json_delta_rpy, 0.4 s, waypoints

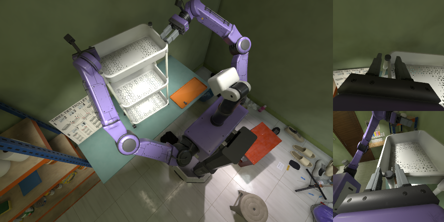R 504 -77 732, 2 95 -31, 100 -2 0, 38. L 676 273 763, 88 -25 -41, -27 -96 0, 38. Base. Camera 10 379 1259, 33 -29 -90, -70 -72 -2

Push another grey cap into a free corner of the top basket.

{"right": {"position": {"x": -0.9, "y": -7.9, "z": 5.3}, "rotation": {"roll": -0.6, "pitch": 0.0, "yaw": 0.0}}, "left": {"position": {"x": 0.8, "y": -0.1, "z": -0.2}, "rotation": {"roll": -0.1, "pitch": 0.0, "yaw": 0.0}}}
